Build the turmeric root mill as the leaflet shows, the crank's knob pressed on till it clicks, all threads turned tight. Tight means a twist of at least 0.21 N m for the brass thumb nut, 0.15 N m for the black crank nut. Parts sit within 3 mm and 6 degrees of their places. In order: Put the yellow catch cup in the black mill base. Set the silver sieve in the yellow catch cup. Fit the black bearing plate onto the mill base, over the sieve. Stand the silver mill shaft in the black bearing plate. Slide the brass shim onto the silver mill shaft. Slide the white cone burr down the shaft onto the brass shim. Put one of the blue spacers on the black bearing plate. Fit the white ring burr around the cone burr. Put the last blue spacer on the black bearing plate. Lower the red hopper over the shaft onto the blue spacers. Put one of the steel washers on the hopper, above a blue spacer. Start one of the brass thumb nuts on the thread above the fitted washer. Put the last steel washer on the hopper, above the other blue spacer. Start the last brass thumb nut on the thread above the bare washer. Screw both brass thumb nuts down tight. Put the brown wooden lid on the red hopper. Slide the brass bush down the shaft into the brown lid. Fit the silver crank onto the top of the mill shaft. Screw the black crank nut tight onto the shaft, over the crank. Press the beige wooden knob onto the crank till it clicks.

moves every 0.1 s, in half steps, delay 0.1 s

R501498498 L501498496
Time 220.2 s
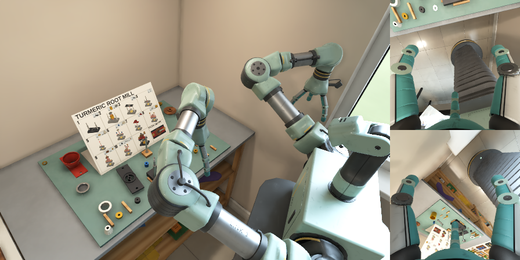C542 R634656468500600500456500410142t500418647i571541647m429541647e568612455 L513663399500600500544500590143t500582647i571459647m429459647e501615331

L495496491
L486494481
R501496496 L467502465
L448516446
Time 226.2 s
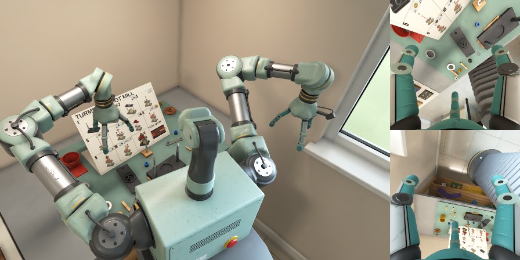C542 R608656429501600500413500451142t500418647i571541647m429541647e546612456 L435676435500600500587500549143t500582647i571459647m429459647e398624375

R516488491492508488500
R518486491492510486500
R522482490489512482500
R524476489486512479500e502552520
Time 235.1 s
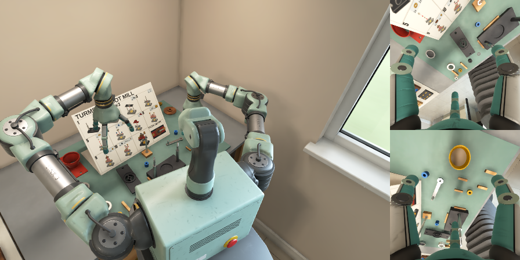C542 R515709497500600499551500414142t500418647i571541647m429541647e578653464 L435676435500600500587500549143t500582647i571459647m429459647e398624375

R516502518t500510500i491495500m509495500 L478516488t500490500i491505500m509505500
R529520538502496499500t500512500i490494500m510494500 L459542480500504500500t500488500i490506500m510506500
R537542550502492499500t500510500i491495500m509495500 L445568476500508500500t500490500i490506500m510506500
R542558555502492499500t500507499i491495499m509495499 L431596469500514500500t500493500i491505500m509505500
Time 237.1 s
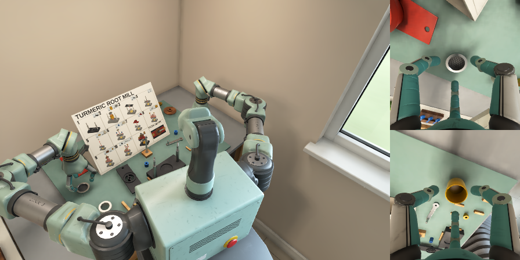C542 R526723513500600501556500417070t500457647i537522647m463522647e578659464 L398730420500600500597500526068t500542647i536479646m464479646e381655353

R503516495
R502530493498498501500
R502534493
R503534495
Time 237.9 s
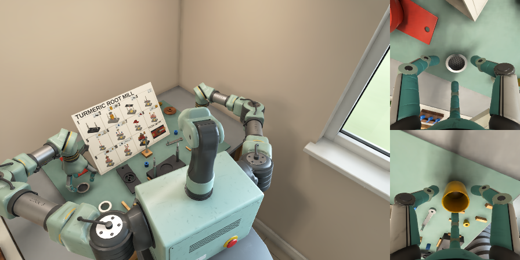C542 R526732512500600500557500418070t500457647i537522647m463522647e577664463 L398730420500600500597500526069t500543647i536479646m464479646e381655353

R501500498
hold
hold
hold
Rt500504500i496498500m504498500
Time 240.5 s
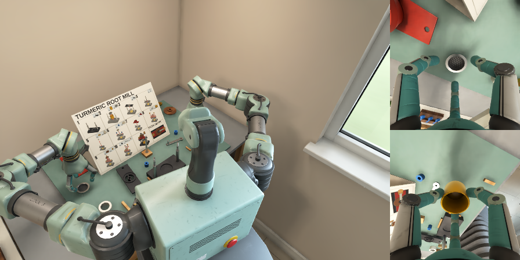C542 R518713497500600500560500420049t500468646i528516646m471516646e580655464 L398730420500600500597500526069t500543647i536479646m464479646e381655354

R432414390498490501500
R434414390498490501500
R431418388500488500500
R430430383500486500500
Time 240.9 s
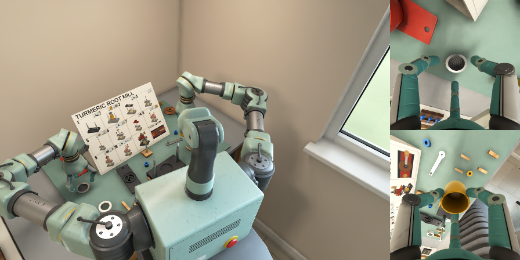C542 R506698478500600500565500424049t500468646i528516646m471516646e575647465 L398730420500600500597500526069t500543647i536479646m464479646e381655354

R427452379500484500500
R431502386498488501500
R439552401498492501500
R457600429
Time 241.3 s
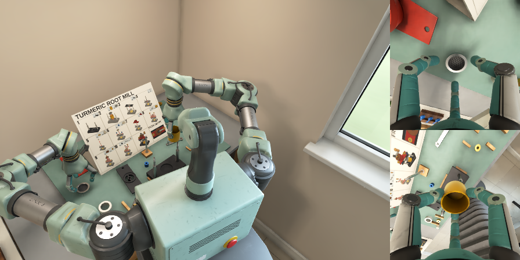C542 R493689458500600501572501430049t500468646i528516646m471516646e562642465 L398730420500600500597500526069t500543647i536479646m464479646e381655354

R475622457
R492622479
R500606492
R503578497
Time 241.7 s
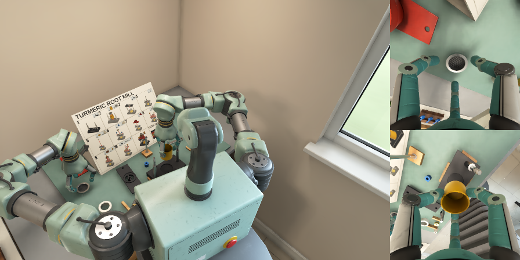C542 R487709448500600500572500431049t500468646i528516646m471516646e555656465 L398730420500600500597500526069t500543647i536479646m464479646e381655354

R502552499
R502526499
hold
hold
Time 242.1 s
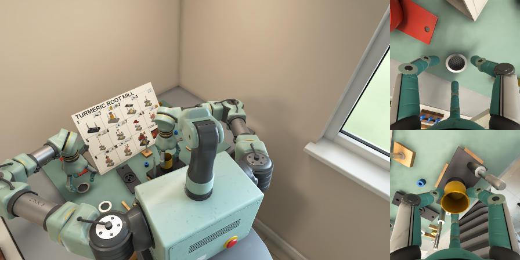C542 R487720448500600500572500431049t500468646i528516646m471516646e555663465 L398730420500600500597500526069t500543647i536479646m464479646e381655354

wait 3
R504498499
R504498501
hold
hold
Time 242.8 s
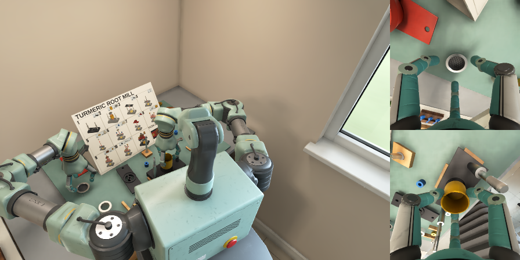C542 R487721448500600500573500431049t500468646i528516646m471516646e556664465 L398730420500600500597500526069t500543647i536479646m464479646e381655354

hold
R503508497 L503510495
R505520496 L506522492
R505528496 L506536492
R503526497 L507538494
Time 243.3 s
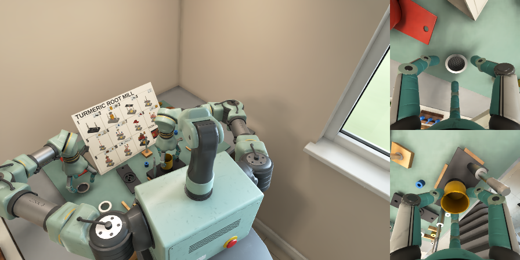C542 R488722448500600500573500431049t500468646i528516646m471516646e556665465 L398732420500600500597500526069t500543647i536479646m464479646e381656353

R501522498i485493495m516493495 L505534495
R501520498 L503524497
hold
hold
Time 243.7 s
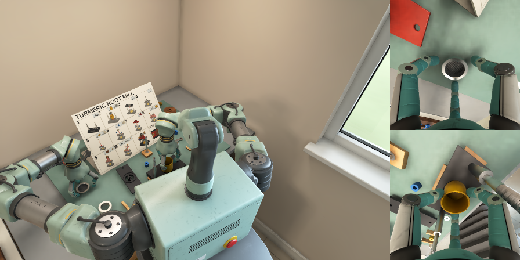C542 R488727448500600500573500431049t500468646i528516646m472517646e556668464 L399739419500600500597500526069t500543647i536479646m464479646e381659354

hold
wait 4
L504496501
hold
hold
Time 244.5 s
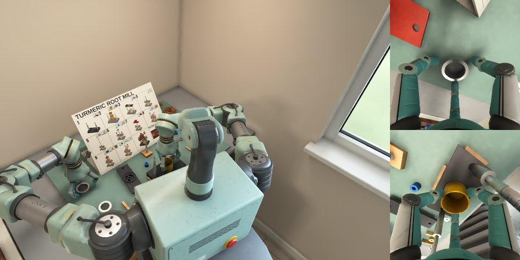C542 R488728448500600500573500431049t500468646i528516646m472517646e556668464 L399739419500600500597500526069t500543647i536479646m464479646e381660354

hold
Rt500508498i488495497m512495497 Lt500496500i497502500m503502500
Rt500503499i496498499m504498499 L501498498t500495500i496503500m504503500
Rt500499500i501500500m499500500 Lt500495500
Rt500498500i502501500m498501500 Lt500495500i496503500m504503500
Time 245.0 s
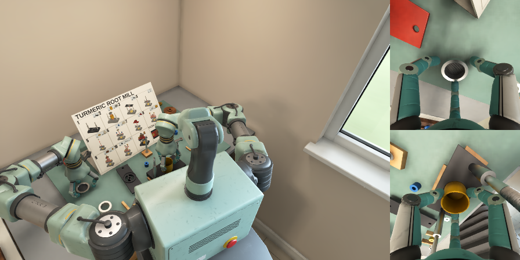C542 R488728448500600500573500431050t500468646i529517647m471517647e556668464 L399739419500600500597500526064t500540647i535480647m465480647e381660354

Rt500497500i503502500m498502500 Lt500495500i496502500m504502500
Rt500496500i503502500m497502500 Lt500495500i496502500m504502500
Rt500492500i506504500m494504500 Lt500495500i496502500m504502500
Lt500497500i496502500m501500500
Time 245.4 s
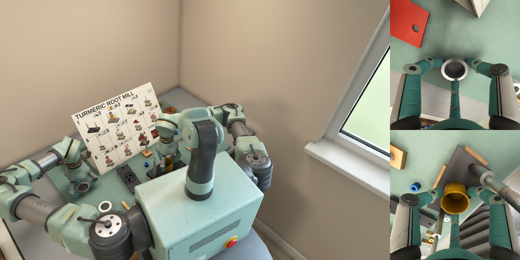C542 R488728448500600500572500431057t500464646i532518647m468519647e556668464 L399739419500600500597500526053t500534647i530483647m470483647e381660354

Rt500495500i504502500 Lt500497499i496502499m504502499
Ri502501500 Lt500493498i491505497m510506497
Lt500489496i486508495m515509495
Lt500489496i486508495
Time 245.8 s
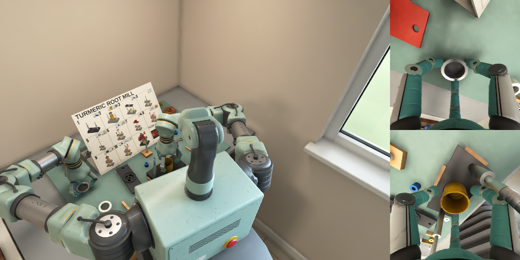C542 R488728448500600500572500431069t500457646i537521647m463521647e556668464 L399739419500600500597500526050t500532647i529483647m471483647e381660354

R502496499 L502494499m514508495
R502484499 L504480499
R504468501 L511464501
R514444504 L536446509
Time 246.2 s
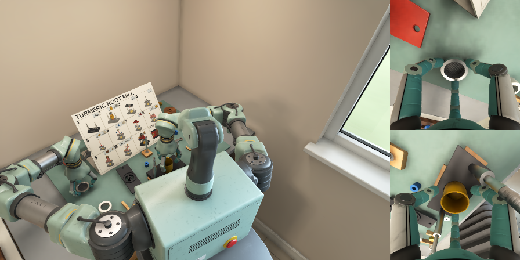C542 R488727448500600500573500431069t500457646i537521647m463522647e556668464 L399738419500600500597500526049t500531646i529483646m471483646e381659354

R527430513 L563436516
R557434534e553460504 L595428527
R586452555499500498500e589470500 L615426534
R611480569 L631428538
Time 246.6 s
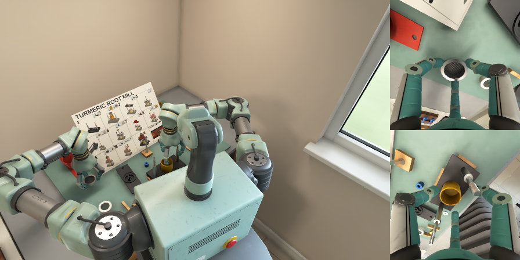C542 R493716451500600500573500431069t500457646i537521647m463522647e560661465 L410727423500600500597500526049t500531646i529483646m471483646e382654358

R619504575 L637430538
R618520573 L639432538
R613526568 L637430538e567472589
R598524560 L636432539e578474592
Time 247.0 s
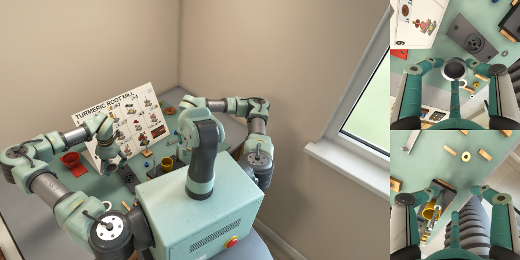C542 R513717465500600500573500431069t500457646i537521647m463522647e581659463 L434715430500600500597500526049t500531646i529483646m471483646e390648372

R580520548 L634432539
R558512536 L633432537
R539508522 L633432537
R520504511 L637442536
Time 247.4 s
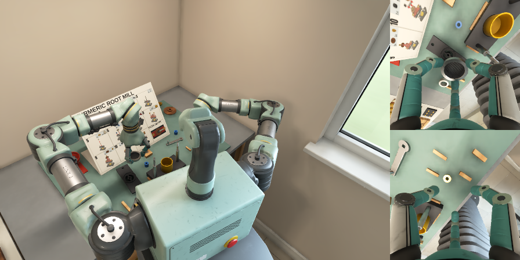C542 R527721474500600500572499431069t500457646i537521647m463522647e595659459 L458704438500600500597500526049t500531646i529483646m471483646e404642388

L637458538
L626504535
R499496496 L606550529
L569586518502500499500e560568535
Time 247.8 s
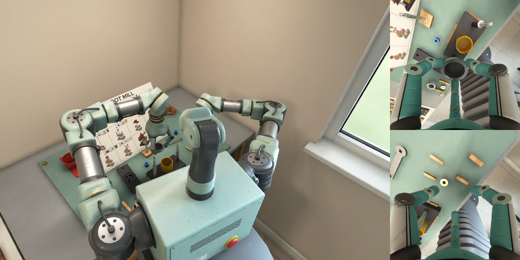C542 R529721475500600500573500431069t500457646i537521647m463522647e597659458 L481699445500600499597500526049t500531646i529483646m471483646e424637401

L536592509e530576519
R497496497 L511576501
L501554496
L499526496
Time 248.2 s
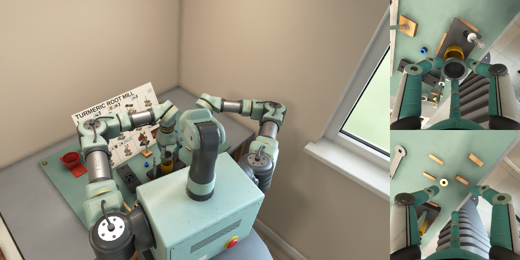C542 R529721475501600500572499431069t500457646i537521647m463522647e597660458 L488714447500600500597500526049t500531646i529483646m471483646e431649406

L499510496
hold
Li486508495m515507495
hold
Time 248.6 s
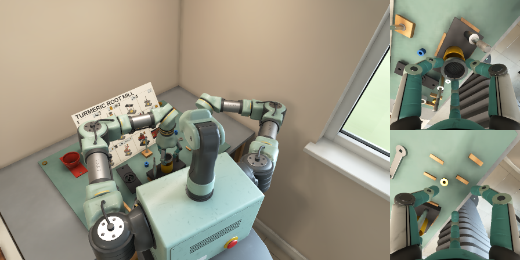C542 R529721475500600500573500431069t500457646i537521647m463522647e597660458 L488717447500600500597500526049t500531646i529483646m471483646e431651406

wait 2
R497496497
L496498495
R495496497
R497498497
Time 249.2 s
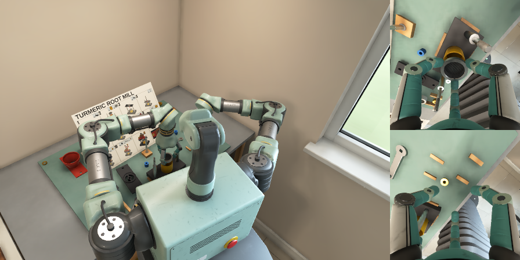C542 R529721475501600500573500431069t500457646i537521647m463522647e596660458 L488717447500600500597500526049t500531646i529484646m471483646e431651406

hold
hold
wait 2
Li485507495m514509495
hold
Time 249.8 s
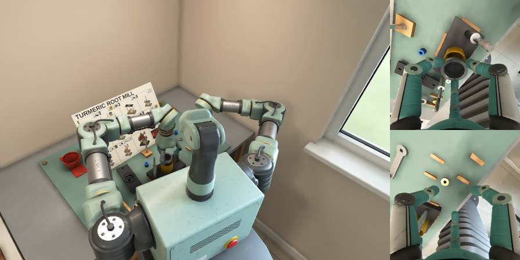C542 R528721475501600500573500431069t500457646i537521647m463522647e596660458 L487717447500600500597500526049t500531646i529484646m471483646e431652405

hold
hold
L500508500
L501518502
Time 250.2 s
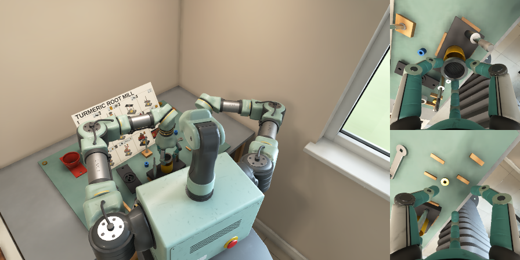C542 R528721475501600500573500431069t500457646i537521647m463522647e596660458 L487717447500600500597500526049t500531646i528483646m471483646e431652405

L500524500
L500522500
L499520498500500500500
L499516498
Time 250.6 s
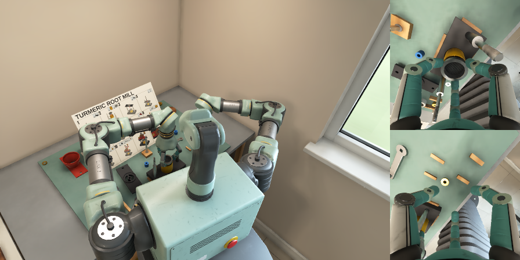C542 R528721475501600500572500431069t500457646i537521647m463522647e596660458 L488721448500600500597500526049t500531646i528483646m471483646e431654406

L499510496
Lt500491497m515507494
hold
hold
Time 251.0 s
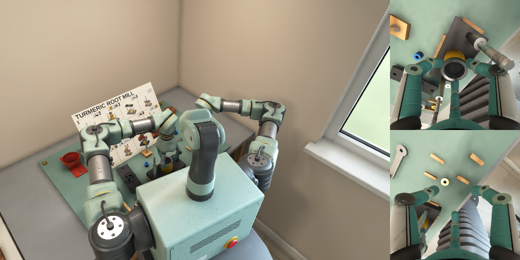C542 R528721475501600500573500431069t500457646i537521647m463522647e596660458 L488724448500600500597500526049t500531646i528483646m471483646e432656406

Lt500493498i489506496m511506496
Lt500498499i496502499m504502499
Lt500501500i500499500m499500500
Lt500502500i502499500m498499500
Lt500503500i503498500m497498500
Lt500504500i503498500m497498500
Lt500508500i506497500m494497500
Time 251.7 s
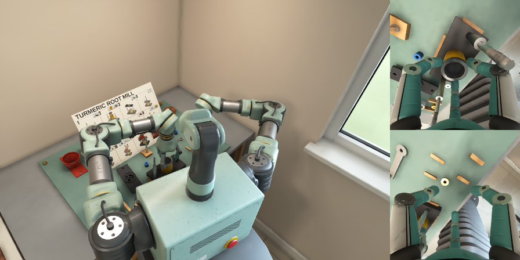C542 R528721475501600500573500431069t500457646i537521647m463522647e596660458 L488724448500600500597500526055t500534646i531482647m469482646e432656406

Lt500507500m496498500
hold
hold
L499496496
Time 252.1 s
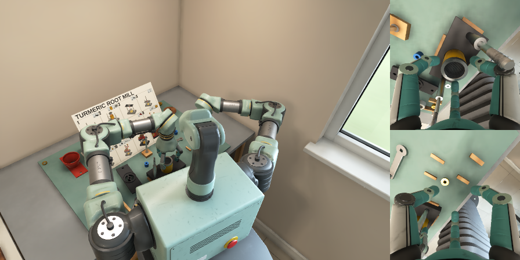C542 R528721475501600500573500431069t500457646i537521647m463522647e596660458 L488723448500600500597500526068t500542646i536479647m464479646e432656406

L499482496
L497462497
L494430500
L484406500
L464384504
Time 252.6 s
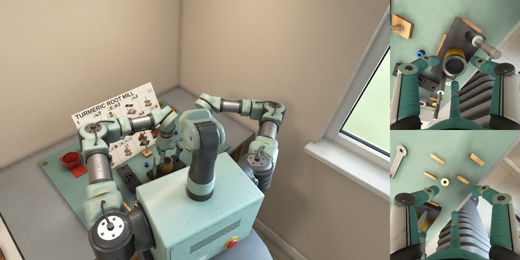C542 R528721475501600500573499431069t500457646i537521647m463522647e596660458 L487718448500600500597500526068t500542646i536479647m464479646e431652406

L440372507
L414374512
L394384515e454428463
L378400518
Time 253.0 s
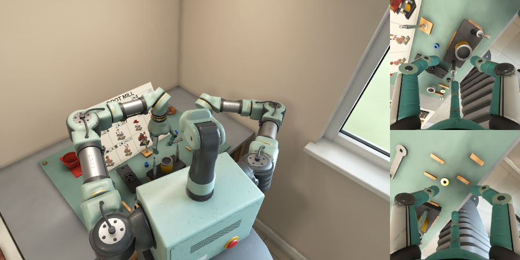C542 R528721475500600500572500431069t500457646i537521647m463522647e596660458 L478697449500600500597500526068t500542646i536479647m464479646e426637402

L370410518
L366416519
L366418519
L366420519
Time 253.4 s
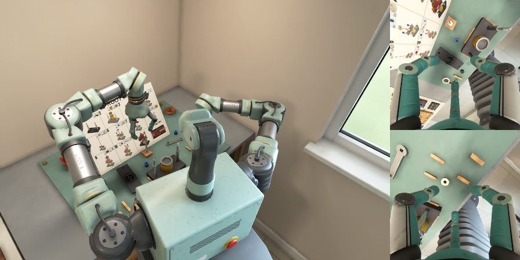C542 R528721475501600500573499431069t500457646i537521647m463522647e596660458 L456681453500600500597500526068t500542646i536479647m464479646e417626394

L370422518
L384428516
L400438513
L427454508
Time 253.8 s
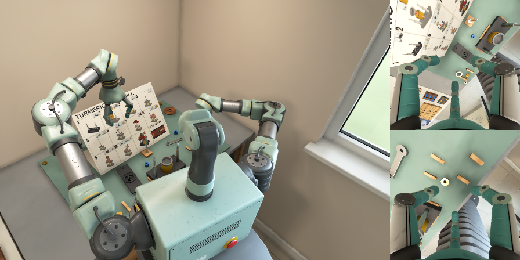C542 R528721475501600500573500431069t500457646i537521647m463522647e596660458 L434668456501600500597499526068t500542646i536479647m464479646e415618388

L451470503
L475484501
hold
hold
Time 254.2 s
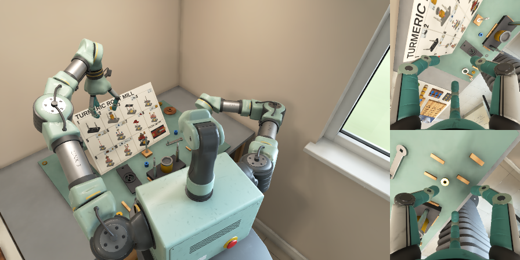C542 R528721475501600500573500431069t500457646i537521647m463522647e596660458 L423661458500600500597500526068t500542646i536479647m464479646e417615388

hold
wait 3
L500500494
hold
hold
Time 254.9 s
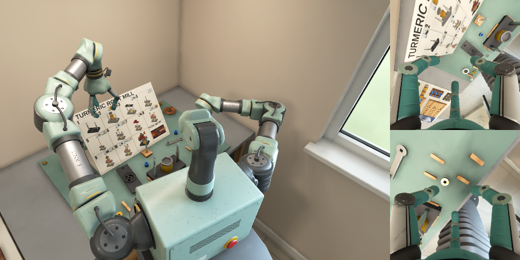C542 R528721475501600500572500431069t500457646i537521647m463522647e596660458 L423661458500600500597500526068t500542646i536479647m464479646e417615388

hold
R497480497t500496500i504502500m496502500
R492460492t500487500i511507500m489506500
R470436483t500484500i514508500m486508500
R448424471500496500500
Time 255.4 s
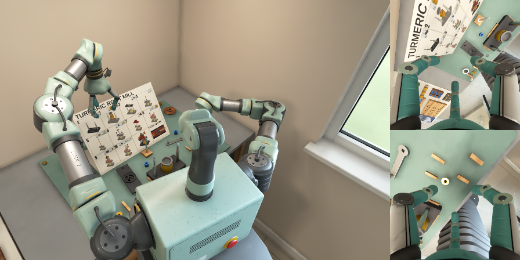C542 R528719475500600500572500431078t500452646i541524647m459524647e596658458 L423661458500600500597500526068t500542646i536479647m464479646e417615388

R420426458500478500500t500495500
R401436449500456500500
R386452441500432500500
R374460438500416500500
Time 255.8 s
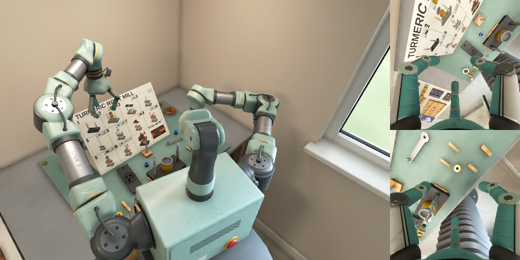C542 R516707469500600500580500440102t500441646i551529647m449530647e586652462 L423661458500600500597500526068t500542646i536479647m464479646e417615388

R367468431500412500500
R359472427500416500500
R357476426500422500500
R354476425500424500500
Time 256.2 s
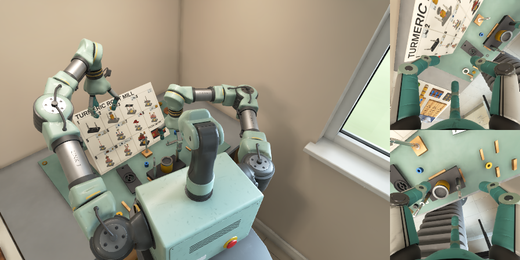C542 R493701457501600500599499486102t500441646i551530647m449530647e563646465 L423661458500600500597500526068t500542646i536479647m464479646e417615388

R355480426501422502500
R360490429501420502500
R371514434501424502500
R388542442500432500500e383528460
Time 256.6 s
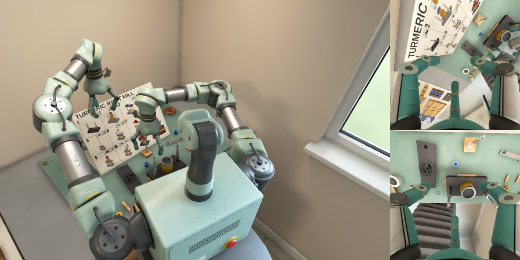C542 R468698444501600500594499533102t500441646i551530647m449530647e536641461 L423661458500600500597500526068t500542646i536479647m464479646e417615388

R415586455500456500500e412562469
R439616469
R468628484
R488616493
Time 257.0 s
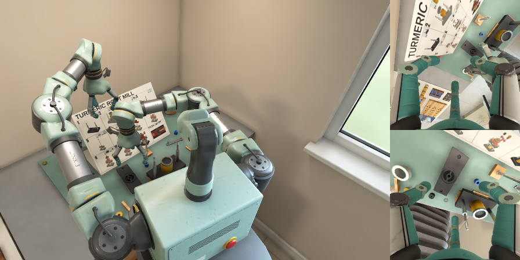C542 R451710436501600500579499561102t500441646i551529647m449530647e518648455 L422661458500600500597500526068t500542646i536479647m464479646e416615388

R499586498
R504558499
R504530499501500502500
hold
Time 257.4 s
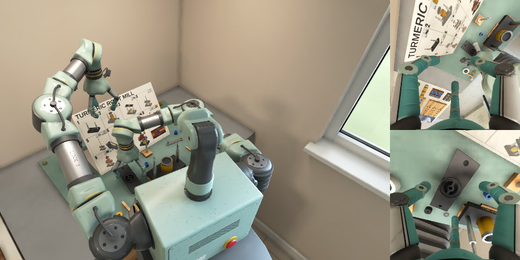C542 R449728435501600500579499561102t500441646i551529647m449530647e515659453 L423661458500600500597500526068t500542646i536479647m464479646e416615388

hold
R501496498
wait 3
R504496499
hold
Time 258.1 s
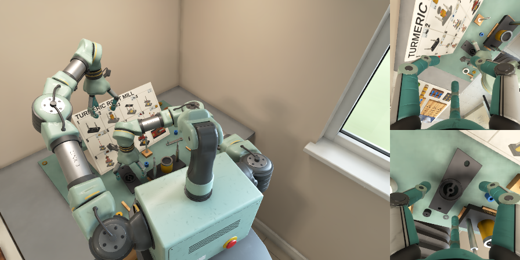C542 R449730435500600501579499561102t500441646i551529647m449530647e516661454 L423661458500600500597500526068t500542646i536479647m464479646e416615388

hold
R504498499
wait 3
R502510499
R502524499498500501500
